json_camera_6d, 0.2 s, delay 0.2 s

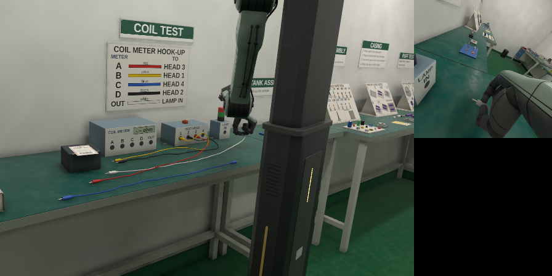R 175 -10 1921, -15 91 38, 90 -3 43, 0, tips 22 43 127, 25 66 130, 8 54 76, -13 51 68. Base. Camera 510, 8 -97 -25
{"arm": {"position": [0.175, -0.010, 1.921], "rotation": [-0.405, -0.409, 0.817, 0.902, -0.034, 0.430], "gripper": 0.000, "thumb": [0.022, 0.043, 0.127], "index": [0.025, 0.066, 0.130], "middle": [0.008, 0.054, 0.076], "ring": [-0.013, 0.051, 0.068]}, "base": [0.000, 0.000, 0.000]}

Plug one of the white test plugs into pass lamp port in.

{"arm": {"position": [0.164, -0.018, 1.973], "rotation": [-0.607, -0.400, 0.686, 0.772, -0.094, 0.629], "gripper": 0.000, "thumb": [0.025, 0.057, 0.120], "index": [0.028, 0.051, 0.121], "middle": [0.008, 0.053, 0.076], "ring": [-0.013, 0.051, 0.068]}, "base": [0.000, 0.000, 0.000]}
